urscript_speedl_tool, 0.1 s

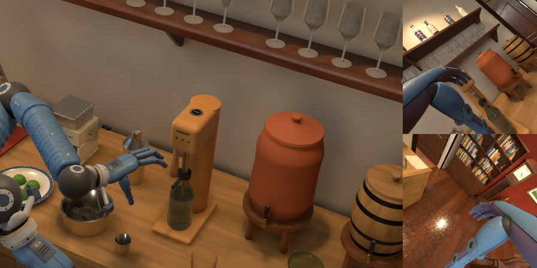R -180 980 847, 0 100 0, 90 0 -43, 116, tips 15 -27 139, 23 111 142, 6 111 142, -11 111 137. L -38 1182 1462, 53 73 43, -56 69 -46, 116, tips 15 27 139, 23 -111 142, 6 -111 142, -11 -112 137. Camera 1512, 6 56 82, 100 -10 0

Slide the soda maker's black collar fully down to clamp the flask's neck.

halt
